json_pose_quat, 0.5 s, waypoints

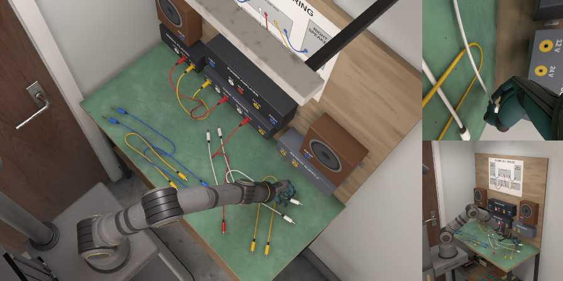R 577 -265 32, 14 -67 -73, 98 20 0, 0, tips 13 30 90, 16 42 91, 6 37 55. Base. Camera 91 -425 1593, 26 28 -92, 74 -68 0
{"arm": {"position": [0.577, -0.265, 0.032], "rotation": [0.284, 0.590, 0.720, -0.231], "gripper": 0.000, "thumb": [0.013, 0.030, 0.090], "index": [0.016, 0.042, 0.091], "middle": [0.006, 0.037, 0.055]}, "base": [0.000, 0.000, 0.000]}

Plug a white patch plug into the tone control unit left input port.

{"arm": {"position": [0.576, -0.263, 0.040], "rotation": [0.283, 0.590, 0.719, -0.231], "thumb": [0.016, 0.038, 0.087], "index": [0.017, 0.035, 0.087], "middle": [0.006, 0.037, 0.053]}}
